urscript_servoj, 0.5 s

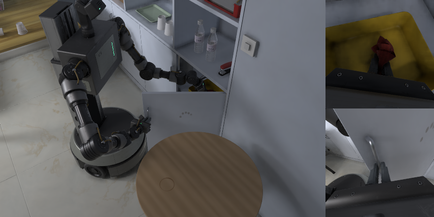R joints 58 47 -117 111 12 9 46, 380 -72 552, 13 94 -31, 99 -13 0, 9. L joints 23 6 3 69 11 -55 6, 673 382 439, 58 21 -79, 34 -94 0, 11. Torso joints 471. Base. Camera 870 -1160 1818, -24 67 -70, 95 31 -3
servoj([1.0112, 0.8116, -2.0471, 1.9440, 0.2150, 0.1529, 0.7956]) # right
rq_move(235) # right
servoj([0.4039, 0.0966, 0.0461, 1.1959, 0.1841, -0.9598, 0.1021]) # left
rq_move(230) # left
set_torso([0.471])
set_base([0.000, 0.000, 0.0000])

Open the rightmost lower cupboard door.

servoj([1.0090, 0.8096, -2.0461, 1.9398, 0.2172, 0.1534, 0.7963]) # right
rq_move(254) # right
servoj([0.4058, 0.0972, 0.0471, 1.2004, 0.1809, -0.9657, 0.1000]) # left
rq_move(135) # left
set_base([0.000, 0.000, 0.0003])
